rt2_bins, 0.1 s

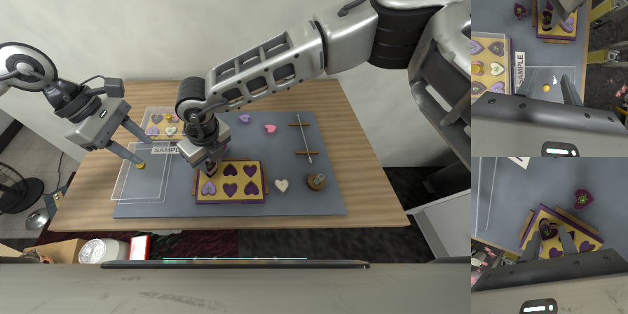R 347 66 63, 0 0 -100, 69 -72 0, 36. L 345 218 135, -7 -42 -91, -99 16 1, 46. Base. Head 0 58. Camera 109 0 479, 53 0 -85, 0 -100 0

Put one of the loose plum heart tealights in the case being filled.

0 128 128 128 128 128 128 175 128 128 128 128 128 128 148 128 128 128 128 128
